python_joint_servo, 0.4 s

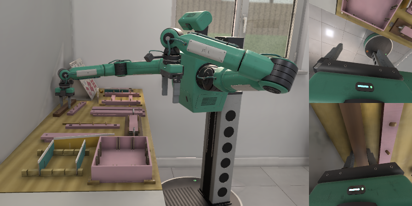R joints 81 38 -83 49 -96 86 -63, 765 -428 16, 0 0 -100, -96 28 0, 38. L joints 6 101 20 124 114 -105 39, 372 435 275, -1 0 -100, 0 -100 0, 110. Torso joints 518. Base. Camera 718 1371 506, -28 -92 -25, -96 28 4
right.servo_j([1.419, 0.657, -1.454, 0.847, -1.672, 1.506, -1.095])
right.gripper.move(0.038)
left.servo_j([0.106, 1.760, 0.351, 2.164, 1.997, -1.833, 0.673])
left.gripper.move(0.110)
torso.move(0.518)
base.move(0.000, 0.000, 0.000)

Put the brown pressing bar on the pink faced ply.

right.servo_j([1.512, 0.681, -1.480, 0.903, -1.635, 1.580, -1.063])
right.gripper.move(0.032)
left.servo_j([0.108, 1.759, 0.351, 2.164, 1.997, -1.834, 0.674])
